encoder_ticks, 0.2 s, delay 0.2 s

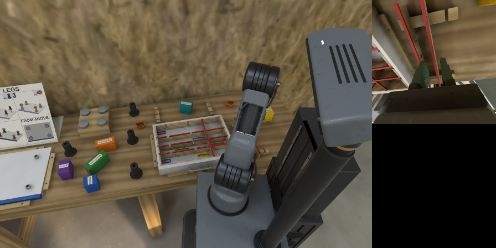R joints 110 26 116 0 38 -35, -77 -383 88, 0 0 -100, -97 -26 0, 28. Torso joints 491. Base. Camera 192 444 957, 4 -69 -73, -100 -5 -1
3296,2348,3364,2049,2480,1653,28,491,0,0,2048

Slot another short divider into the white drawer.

3296,2377,3366,2048,2449,1655,28,491,0,0,2048
